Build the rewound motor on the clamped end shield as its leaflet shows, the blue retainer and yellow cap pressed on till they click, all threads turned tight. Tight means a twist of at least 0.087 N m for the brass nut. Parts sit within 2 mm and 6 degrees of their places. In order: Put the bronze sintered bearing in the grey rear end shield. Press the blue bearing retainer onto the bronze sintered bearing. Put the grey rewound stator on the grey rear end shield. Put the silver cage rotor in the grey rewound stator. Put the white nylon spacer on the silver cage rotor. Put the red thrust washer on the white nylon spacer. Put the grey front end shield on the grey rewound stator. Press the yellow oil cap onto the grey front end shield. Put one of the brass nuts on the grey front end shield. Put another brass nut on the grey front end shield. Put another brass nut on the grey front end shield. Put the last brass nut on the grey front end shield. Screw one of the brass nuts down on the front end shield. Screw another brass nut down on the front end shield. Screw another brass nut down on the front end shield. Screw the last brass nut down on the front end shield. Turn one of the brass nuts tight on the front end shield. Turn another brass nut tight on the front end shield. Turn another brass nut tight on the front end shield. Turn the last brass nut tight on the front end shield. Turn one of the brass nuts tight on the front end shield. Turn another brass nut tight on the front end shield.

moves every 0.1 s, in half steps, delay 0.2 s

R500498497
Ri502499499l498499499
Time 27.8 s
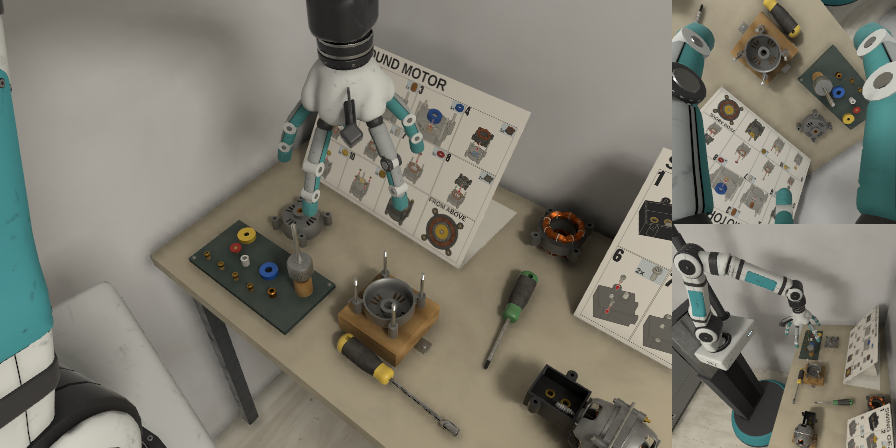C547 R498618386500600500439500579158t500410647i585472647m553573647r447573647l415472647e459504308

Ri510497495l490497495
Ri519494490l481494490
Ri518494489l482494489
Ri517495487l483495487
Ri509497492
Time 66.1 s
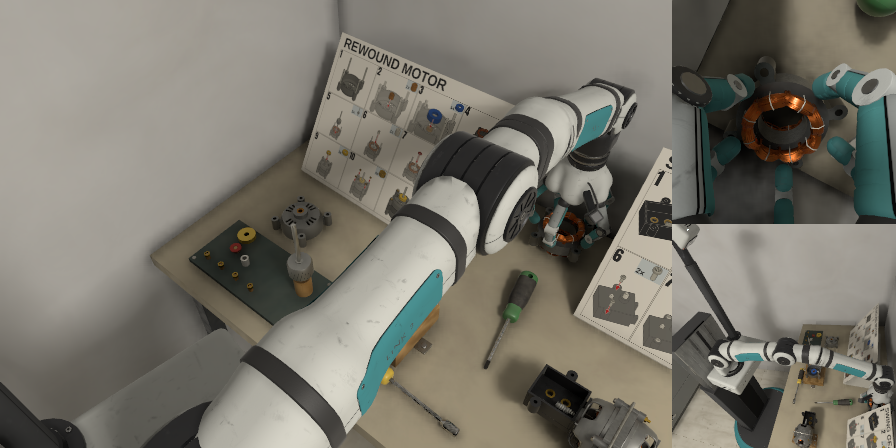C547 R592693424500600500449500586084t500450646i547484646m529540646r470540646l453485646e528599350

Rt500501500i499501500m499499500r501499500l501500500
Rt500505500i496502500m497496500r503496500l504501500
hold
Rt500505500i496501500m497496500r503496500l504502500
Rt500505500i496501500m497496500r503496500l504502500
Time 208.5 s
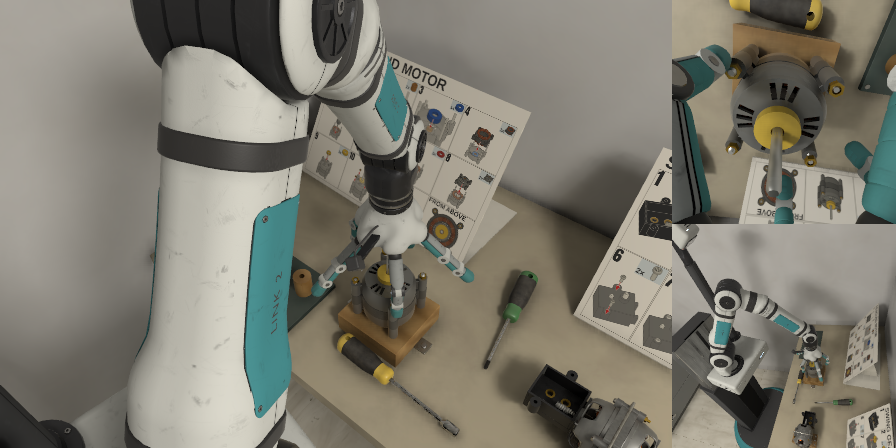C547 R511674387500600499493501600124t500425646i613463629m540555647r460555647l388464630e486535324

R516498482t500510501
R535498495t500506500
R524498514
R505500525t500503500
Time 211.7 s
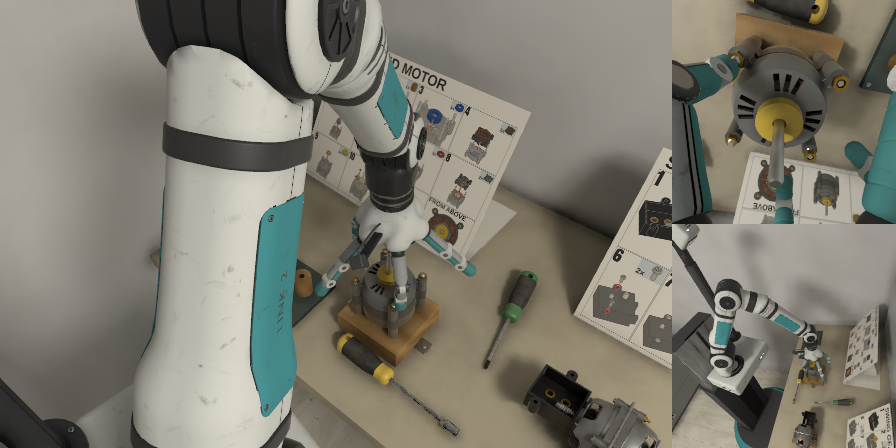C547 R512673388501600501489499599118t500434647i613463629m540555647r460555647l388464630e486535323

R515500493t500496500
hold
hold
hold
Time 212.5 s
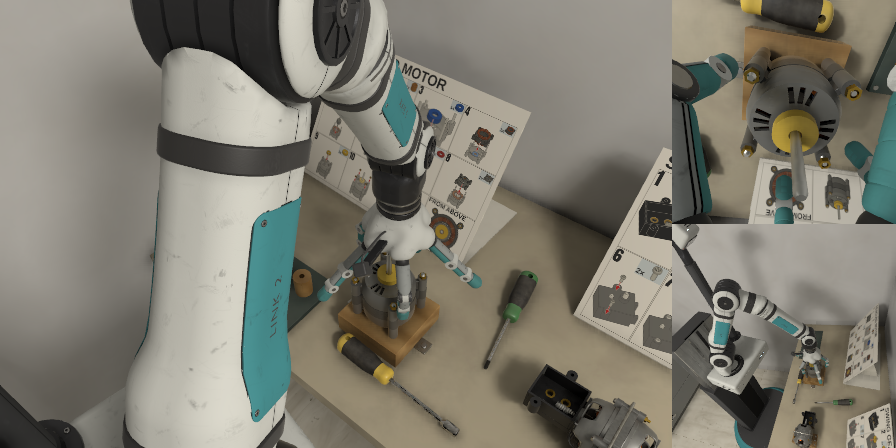C547 R513674384500600500494500600119t500432647i613463629m540555647r460555647l388464630e487535322

R490498519
R486498501
R481498495
R479498499t500505501
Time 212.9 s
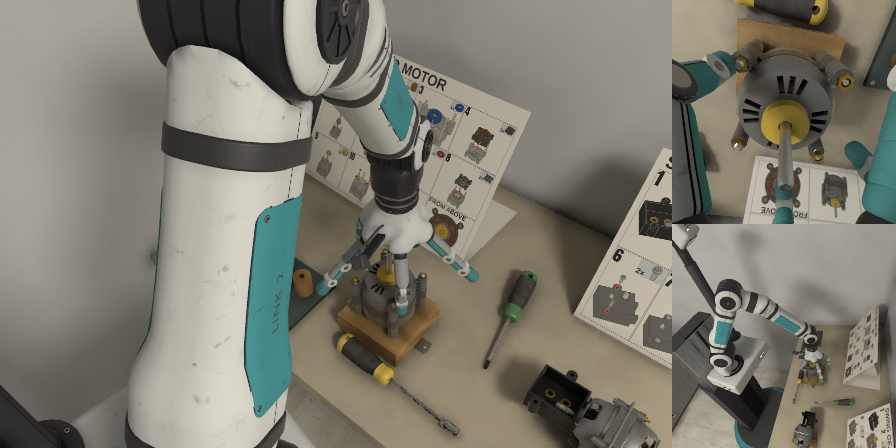C547 R513674388500600500494500600122t500429646i613463629m540555647r460555647l388464630e487536324

R479498496t500507501
R486498483t500510501
R504498479t500511501
R528498487t500507500
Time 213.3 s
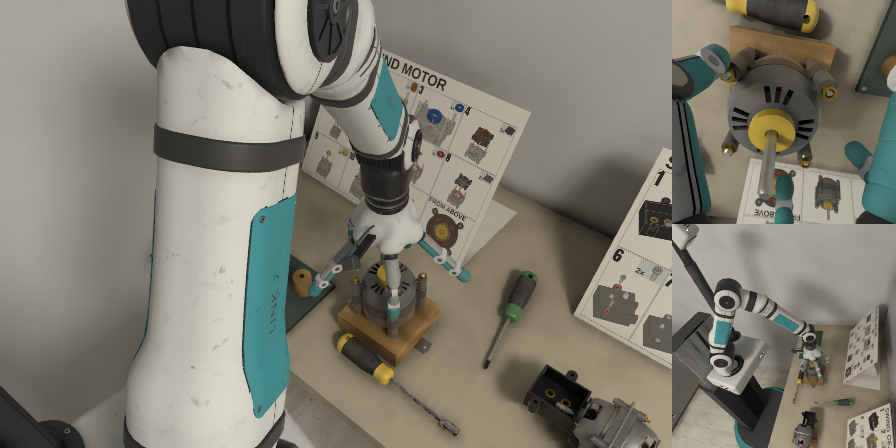C547 R509674387500600499493501600124t500426646i613463629m540555647r460555647l388464630e486535324

R532498505
R515498521
R495500519t500501500
R484500503
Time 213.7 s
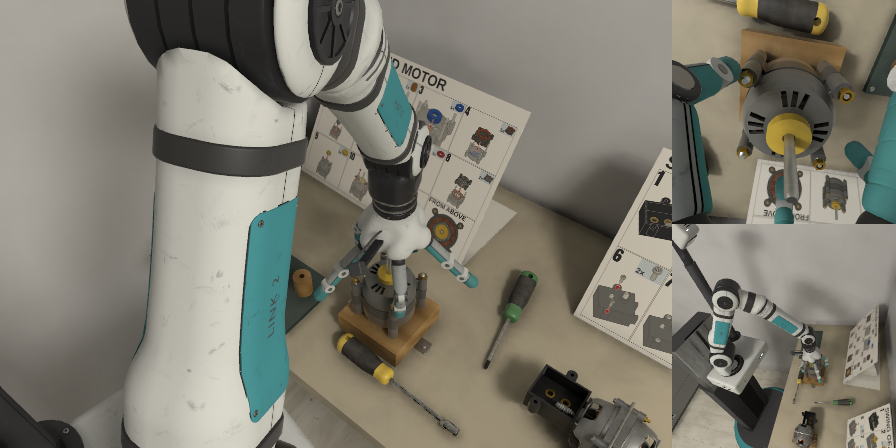C547 R513674385500600500494500600117t500435647i613463629m540555647r460555647l388464630e487535323

R478498495t500502500
R475500497
R472500492
R473500476
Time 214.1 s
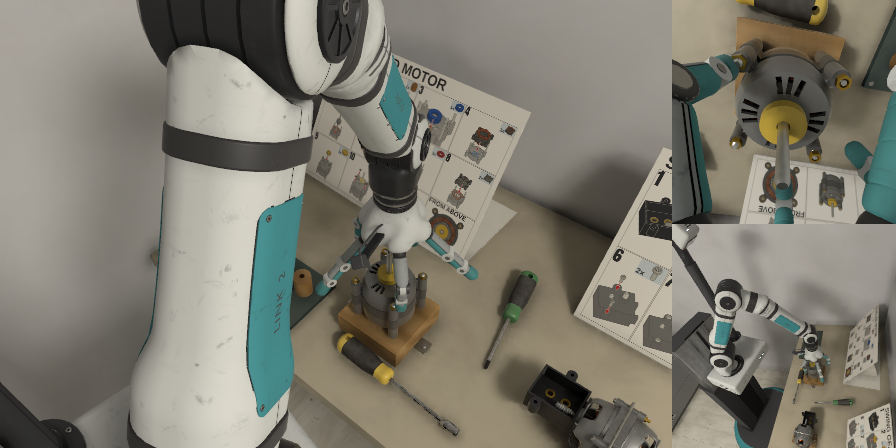C547 R512674388500600500492500600119t500433647i613463629m540555647r460555647l388464630e487535324

R484500471
R517498489
R534500498t500503500
R523500500t500502500
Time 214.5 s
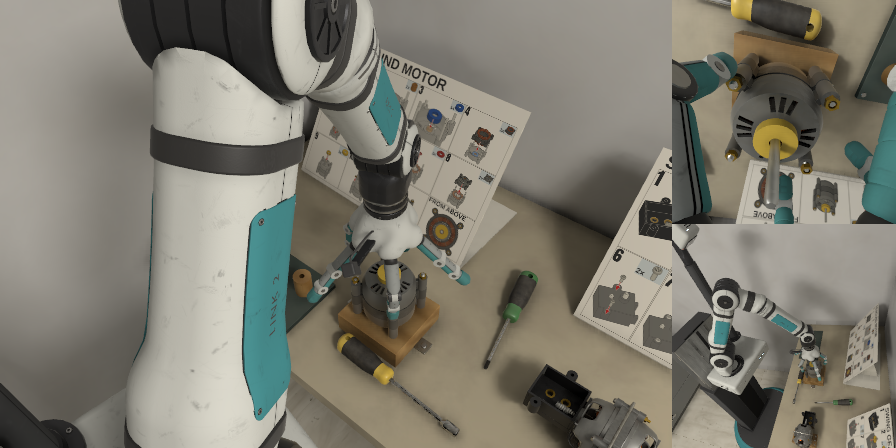C547 R509674385500600500491500600119t500433646i613463629m540555647r460555647l388464630e485534322

Rt500499500
Rt500497500
hold
hold
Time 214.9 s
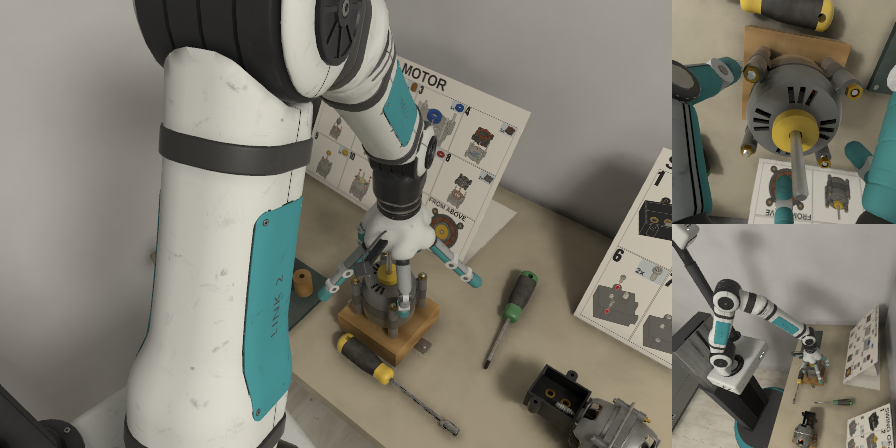C547 R514674385500600500494500600118t500435646i613463629m540555647r460555647l388464630e488535322

R500476497500508500500
R499458496500518500500
R498466494502544499500
R495486491500568500500
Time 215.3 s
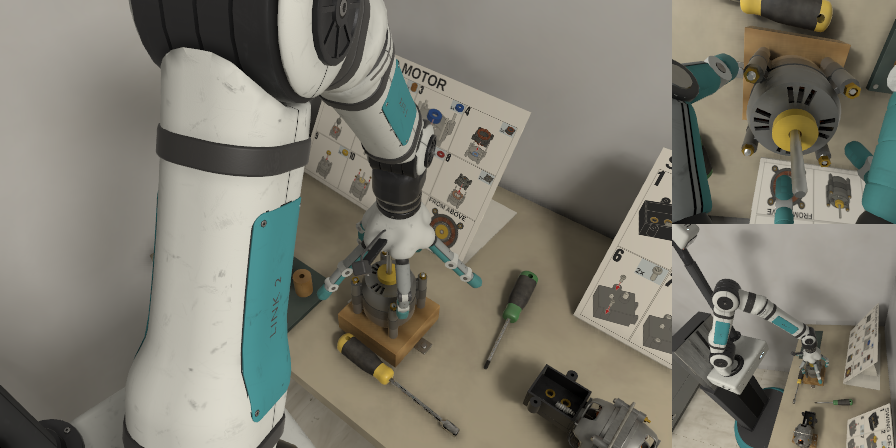C547 R514672385500600500497500600119t500432646i613463629m540555647r460555647l388464630e487534321

R495494491500578500500
R495498491500580500500
R495498491501580502500
R496498493501580502500
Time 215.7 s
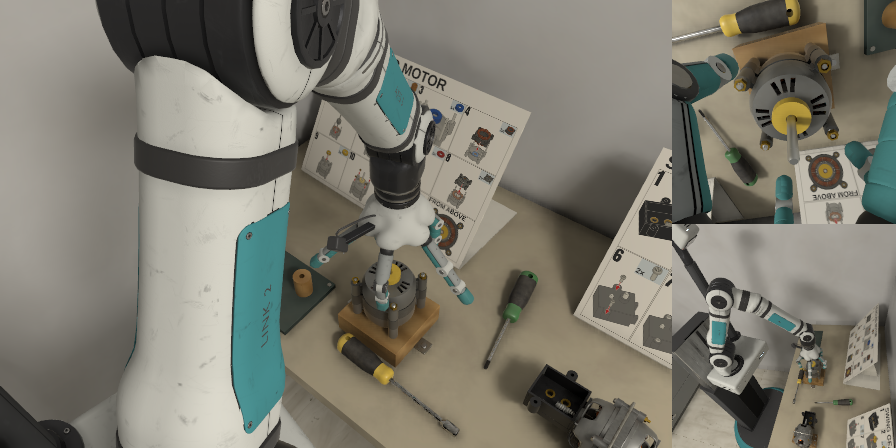C547 R513668383500600500541500591119t500432646i613463629m540555647r460555647l388464630e485532318

R496496493500580500500
R495498491500578500500
R495504491500574500500
R498514491500564500500
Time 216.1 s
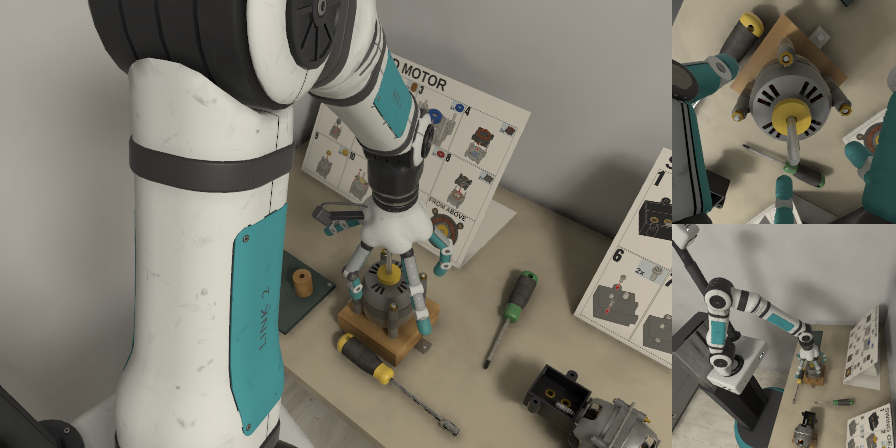C547 R512668382500600500586500550119t500432646i613463629m540555647r460555647l388464630e485531317

R498524494500538500500
R502528496500514500500
R516518500
R527504501
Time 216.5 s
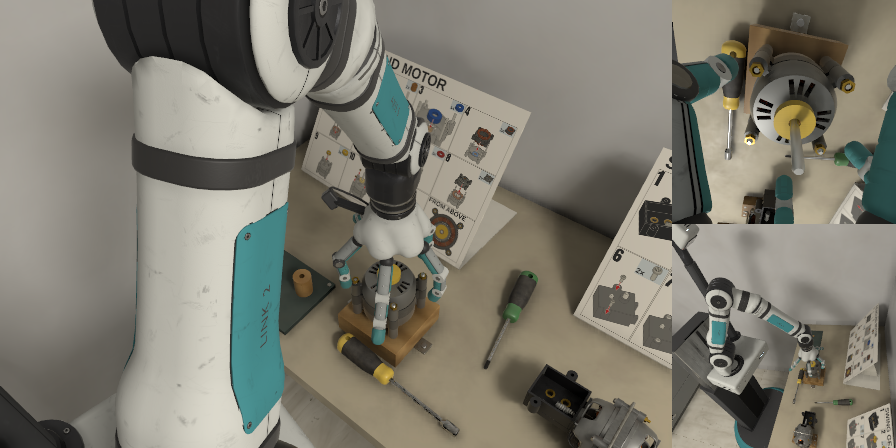C547 R511671381500600500600500507119t500432646i613463629m540555647r460555647l388464630e485532318

R512498508
R494498518
R496498524
R503496526
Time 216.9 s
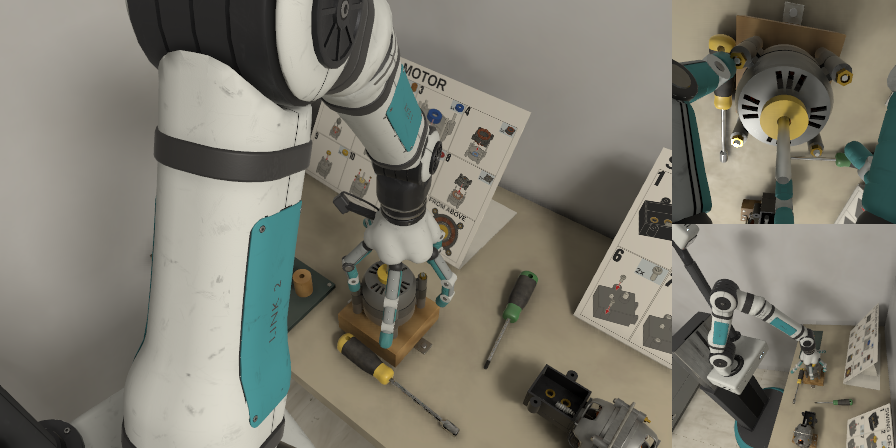C547 R514674382500600499600500506120t500431646i613463629m540555647r460555647l388464630e488534321

R495498517t500507501
R483498504t500509501
R484498480
R497498461
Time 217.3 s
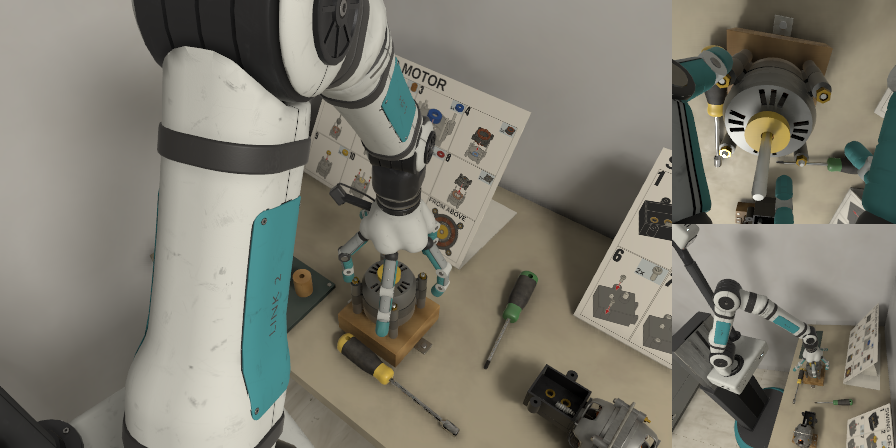C547 R513674386500600500600500506122t500429646i613463629m540555647r460555647l388464630e487535323

R516498469t500499500
R526498491
R512498508
R494498518t500499500
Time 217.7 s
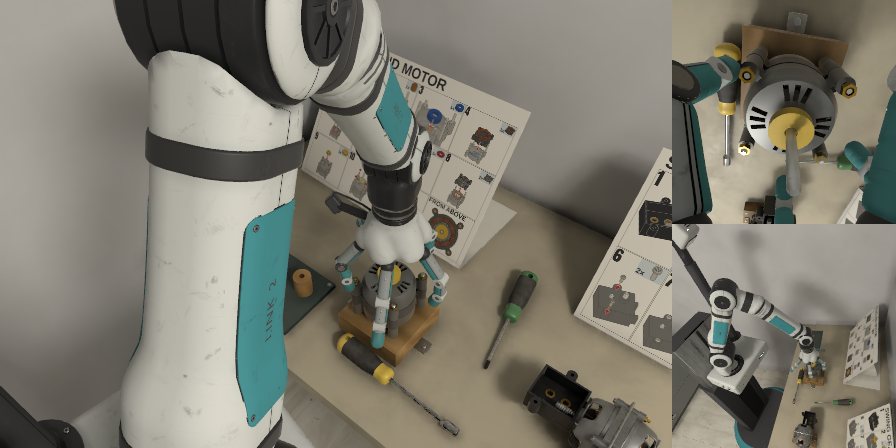C547 R513673381500600500600500506118t500434647i613463629m540555647r460555647l388464630e487533320

R496498524
R504496527t500501500
R494496518t500506501
R481498502t500508501
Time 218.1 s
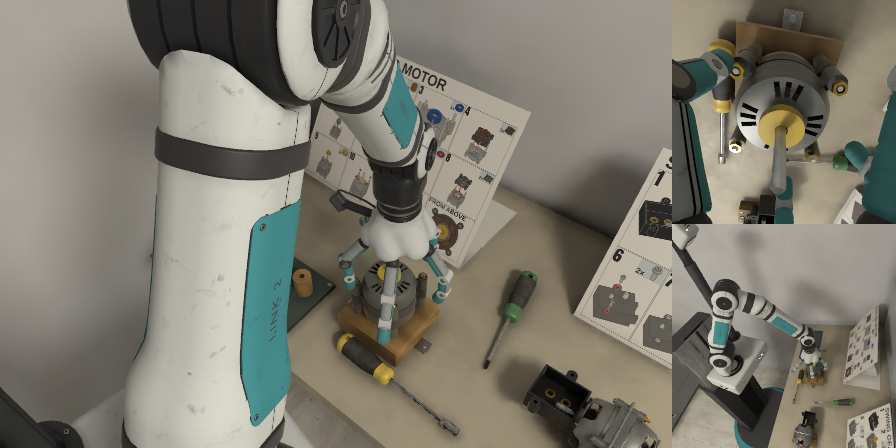C547 R513674384500600499600500507123t500427646i613463629m540555647r460555647l388464630e488535322

R485498479t500506500
R497498461t500501500
R516498472
R526498491t500499500
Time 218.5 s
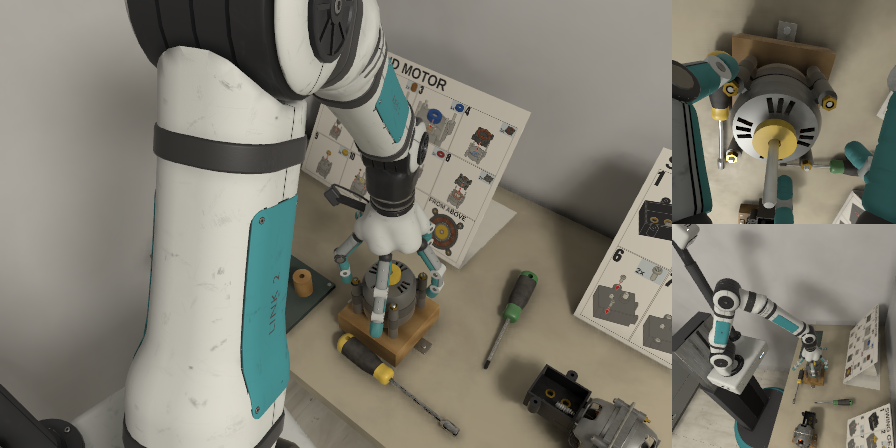C547 R511674385500600500600500506119t500433647i613463629m540555647r460555647l388464630e486534322

R512498508
R494498518
R496498524
R504496527
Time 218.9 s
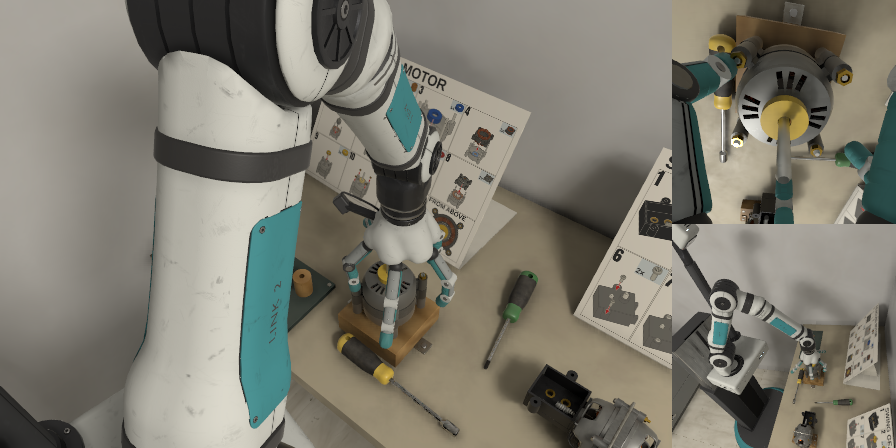C547 R514674382500600500600500506120t500432647i613463629m540555647r460555647l388464630e488534321

R495498519t500506500
R483498504t500508501
R484498477t500506500
R496498460t500501500
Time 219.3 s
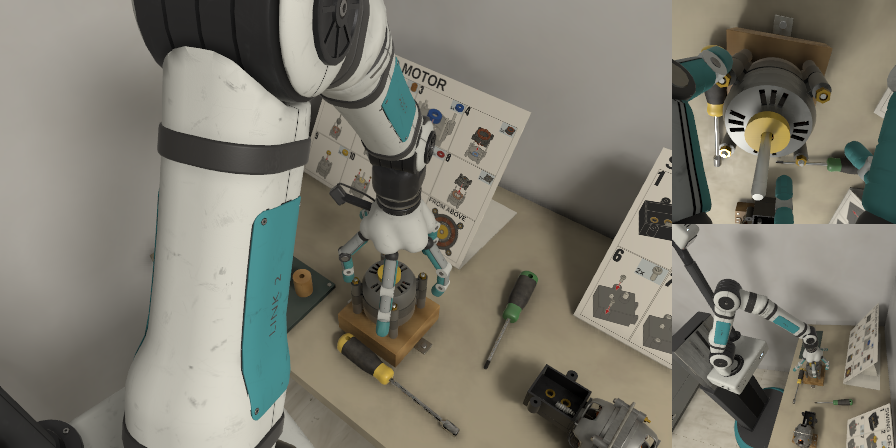C547 R513674386500600500600500507122t500429646i613463629m540555647r460555647l388464630e487535323

R516496472t500499500
R528498493
R512500508
R494498518
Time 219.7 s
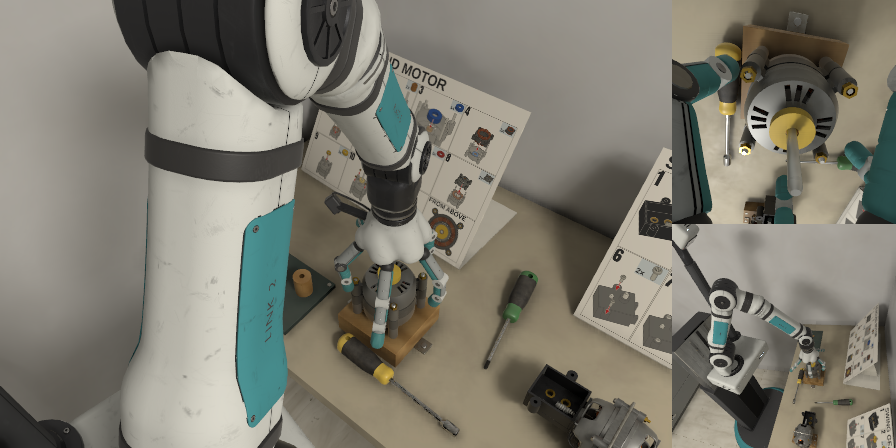C547 R513673381500600500600500506119t500433647i613463629m540555647r460555647l388464630e487533320

R496496524
R504496527
R494498518t500506501
R481498502t500508501
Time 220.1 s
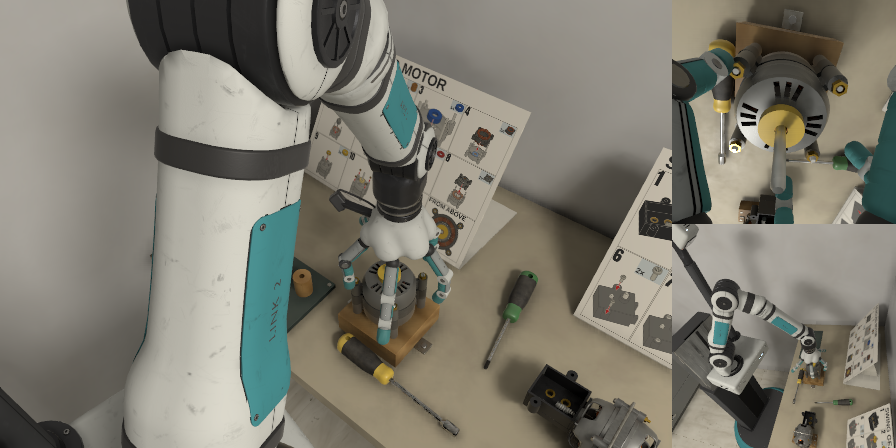C547 R513674384500600499600500507123t500427646i613463629m540555647r460555647l388464630e488534322

R485498479t500506500
R497498461t500501500
R516498472t500499500
R526498491
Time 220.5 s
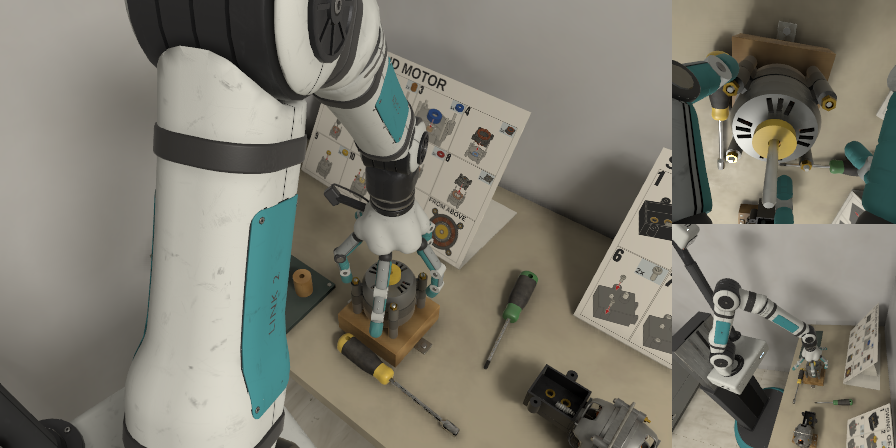C547 R511674385500600500600500506119t500433647i613463629m540555647r460555647l388464630e487534322

R513500507
R494498518
R496496524
R503496526
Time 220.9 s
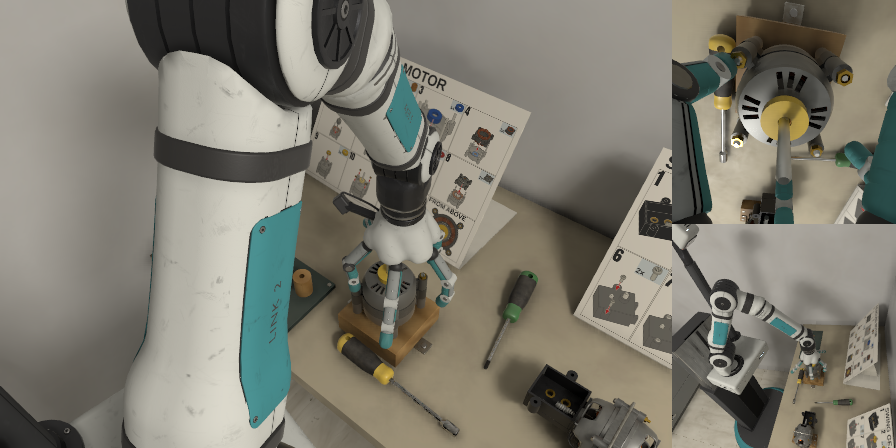C547 R515674382500600500600500506120t500432647i613463629m540555647r460555647l388464630e488534321

R494498518t500506500
R483498504t500508501
R485498479t500506500
R497498461t500501500
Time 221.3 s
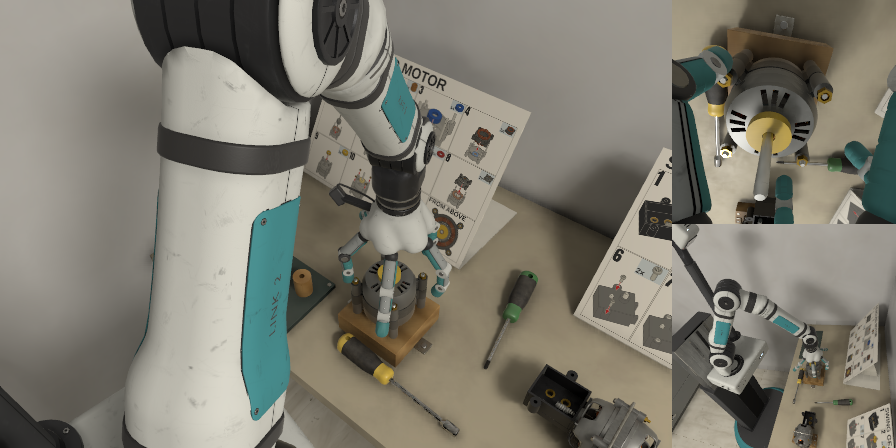C547 R513674386500600500600500507122t500429646i613463629m540555647r460555647l388464630e487535323

R516498472t500499500
R526498494
R512500508
R495498517
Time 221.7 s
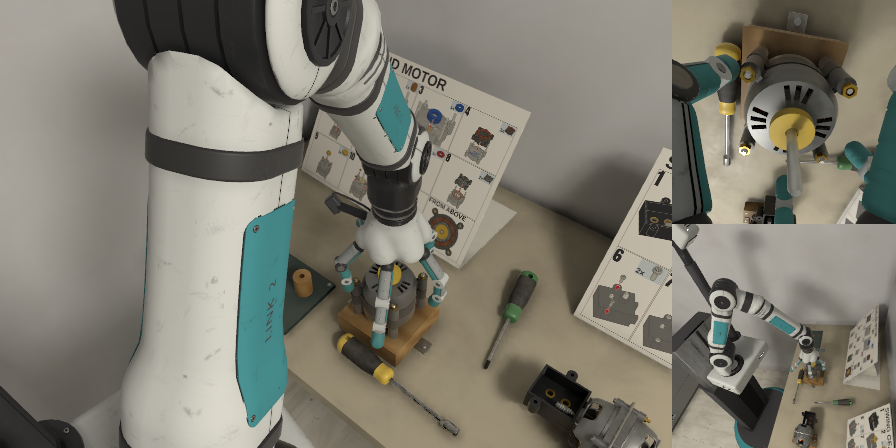C547 R513673381500600500600500506119t500433647i613463629m540555647r460555647l388464630e487533320

R498496523
R505498525t500504500
R494498518t500507501
R481498505t500509501
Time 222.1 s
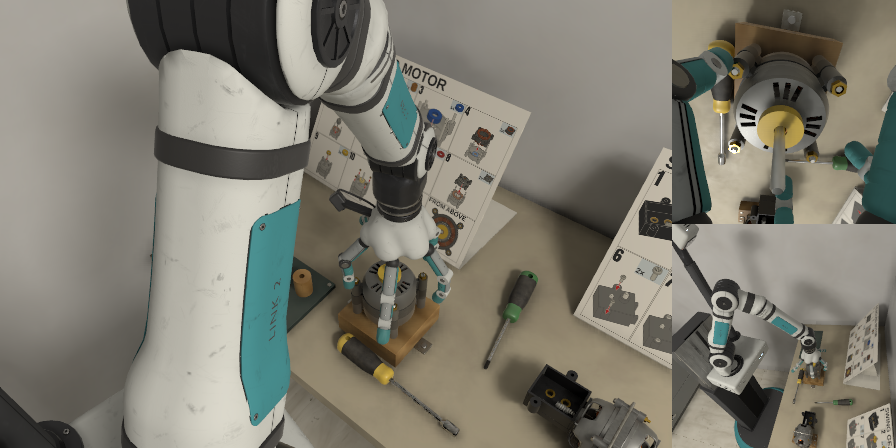C547 R513674384500600499600500507123t500427646i613463629m540555647r460555647l388464630e488534322

R485498479t500507501
R494498461t500502500
R500498469t500499500
R501498489
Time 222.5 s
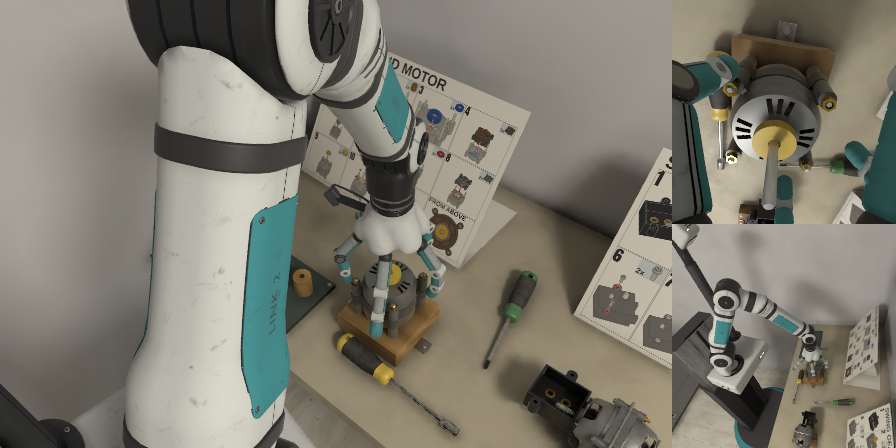C547 R511674385500600500600500506119t500434647i613463629m540555647r460555647l388464630e487534322

hold
hold
R516498500t500499500
R527498501
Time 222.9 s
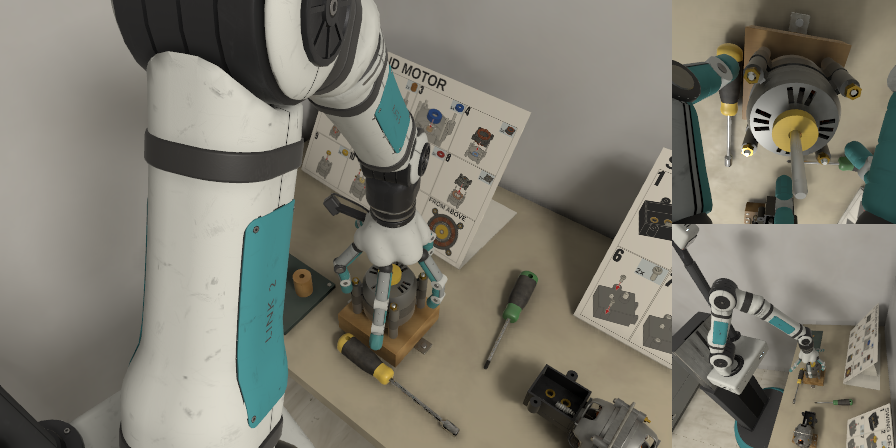C547 R511674381500600500600500506119t500433647i613463629m540555647r460555647l388464630e486533320

R513498507
R495498517t500502500
R498498523
R503498523t500505500
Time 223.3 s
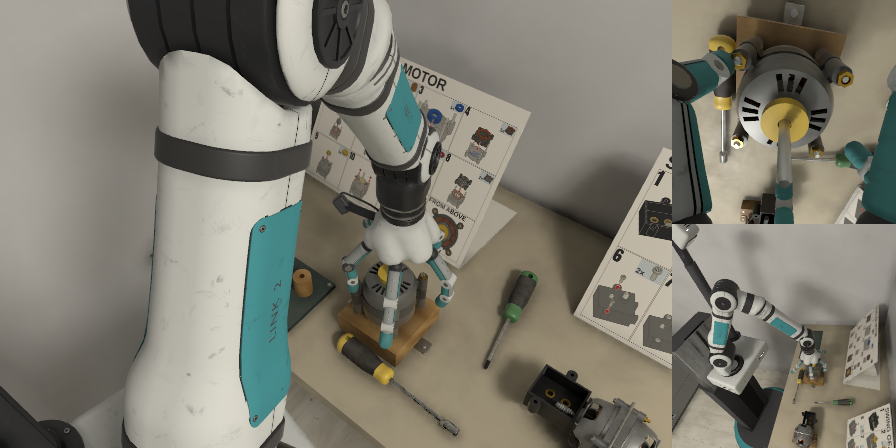C547 R514674382500600499600500506121t500430647i613463629m540555647r460555647l388464630e488534321

R495498517t500508500
R481498505t500510501
R484498480t500508500
R497498461t500504500
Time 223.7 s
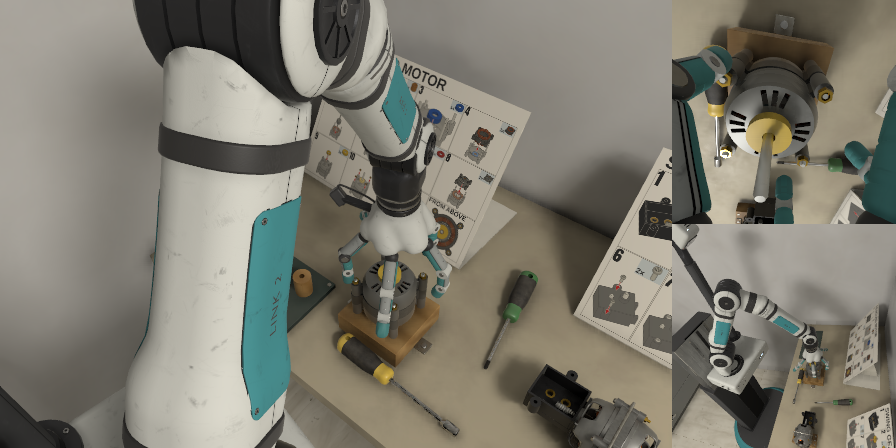C547 R513674386500600500600500506122t500429646i613463629m540555647r460555647l388464630e488535323

R516498472t500500499
R526498494t500499500
R513498510t500498501
R497498518t500499501
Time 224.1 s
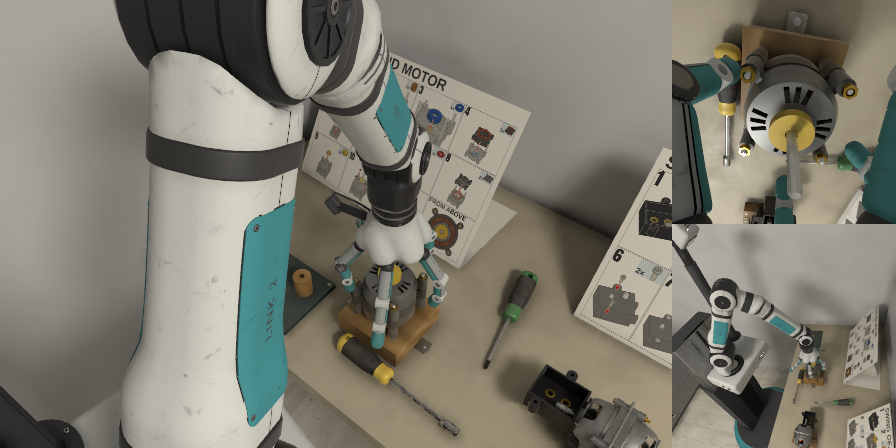C547 R513674381500600500600500506118t500435646i613463629m540555647r460555647l388464630e487533320

R498498523
R503498523
R494498518t500507501
R481498508t500509501
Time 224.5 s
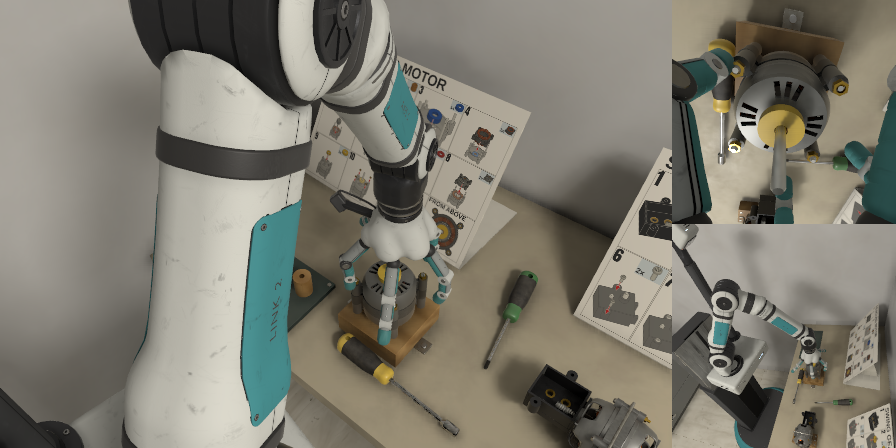C547 R514674384500600499600500507123t500426646i613463629m540555647r460555647l388464630e488535322

R485498481t500508500
R497498461t500503500
R516498472t500500499
R526498494t500499500
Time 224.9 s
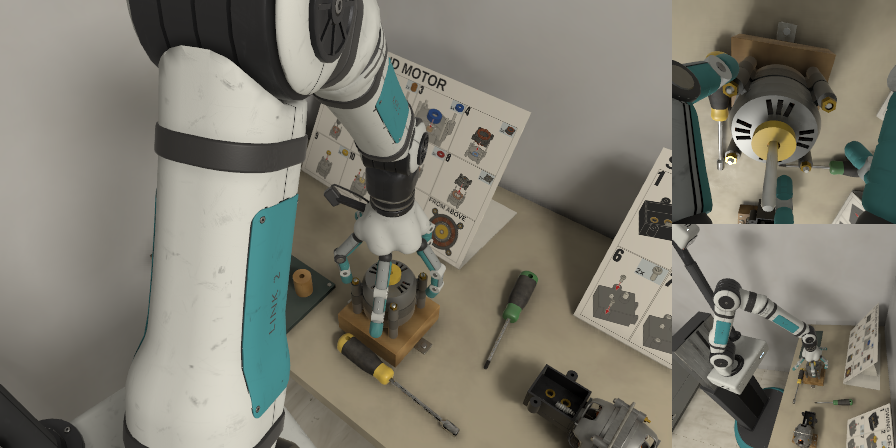C547 R511674385500600500600500506119t500433647i613463629m540555647r460555647l388464630e487534322

R513500510
R498498517
R499496521
R503498523
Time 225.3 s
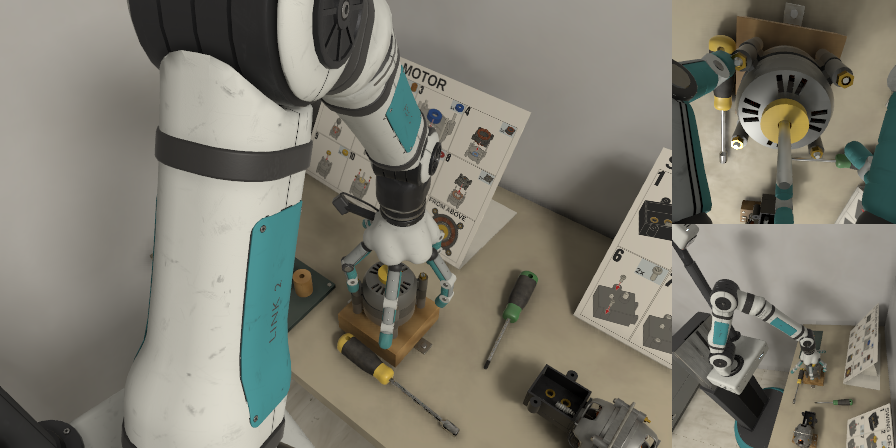C547 R514674382500600499600500506121t500429646i613463629m540555647r460555647l388464630e488534321

R492498519t500508501
R481498508t500510501
R485498481t500508501
R498498463t500504500
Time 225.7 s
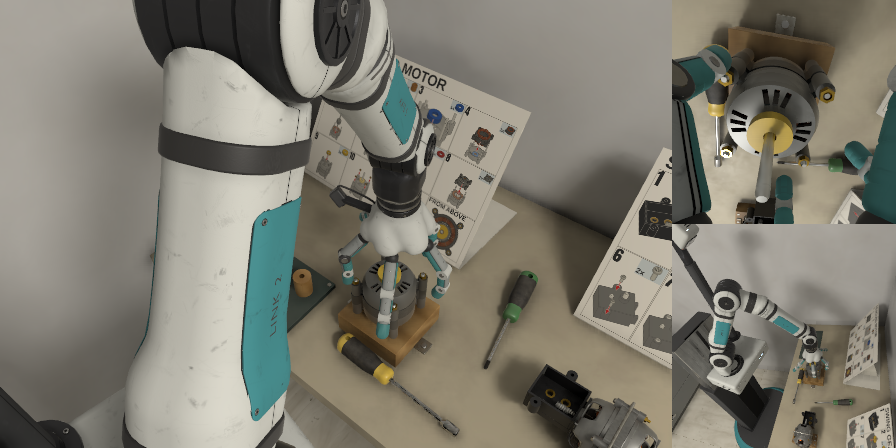C547 R513674386500600500600500507122t500428646i613463629m540555647r460555647l388464630e487535323

R516498472t500501500
R526498494
R513500510
R498498517t500501500
